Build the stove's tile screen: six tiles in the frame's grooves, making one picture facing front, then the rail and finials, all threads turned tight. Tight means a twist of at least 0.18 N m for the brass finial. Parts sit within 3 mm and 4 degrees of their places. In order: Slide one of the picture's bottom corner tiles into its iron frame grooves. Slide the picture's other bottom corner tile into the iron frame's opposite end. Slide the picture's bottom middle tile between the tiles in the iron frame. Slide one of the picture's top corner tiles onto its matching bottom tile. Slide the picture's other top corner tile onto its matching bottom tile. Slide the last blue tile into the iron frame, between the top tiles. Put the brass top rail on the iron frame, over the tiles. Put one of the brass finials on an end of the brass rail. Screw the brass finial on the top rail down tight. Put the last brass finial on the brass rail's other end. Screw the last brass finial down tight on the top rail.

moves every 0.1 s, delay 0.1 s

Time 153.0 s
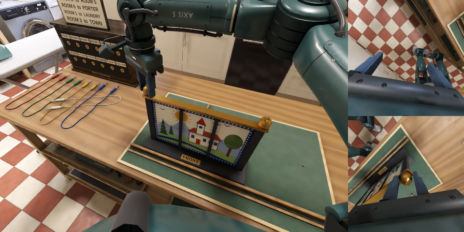C545 R480578352499600500429499571035e548523320 L395556281500600499598500520110e376501209 E489545

R500500500500442500500
R500500500500442500500
R500500500500446500500
R500500500500465500500
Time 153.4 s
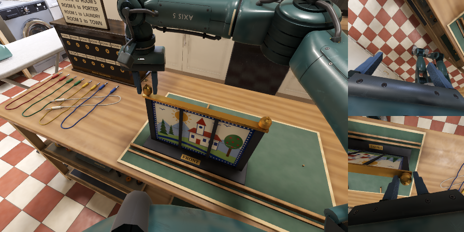C545 R480578352499600500400499493035e549525321 L395556281500600499598500520110e376501209 E489545

hold
hold
hold
R500500500500509500465
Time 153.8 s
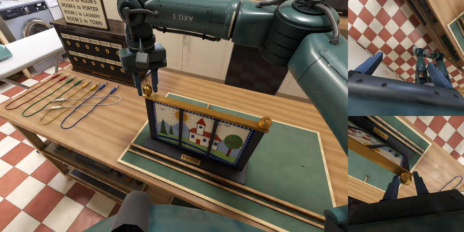C545 R480578352499600500407499463035e549526321 L395556281500600499598500520110e376501209 E489545

R500500500500520500500e500495499
R500500500500536500500
R500500500500550500500
R500500500500557500500
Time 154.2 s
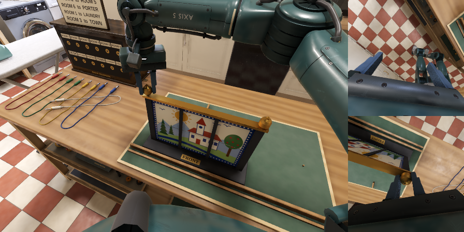C545 R480578352499600500400499491026e548525321 L395556281500600499598500520110e376501208 E489545

R500500500500558500500
R500500500500558500500
R500500500500558500500
R500500500500558500500e498492498
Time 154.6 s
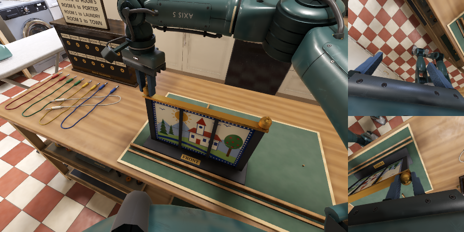C545 R480578352499600500427499568026e548523320 L395556281500600499598500520110e376501208 E489545

R500500500500558500500
R500500500500559500500
R500500500499559500500
R500500500499558500500
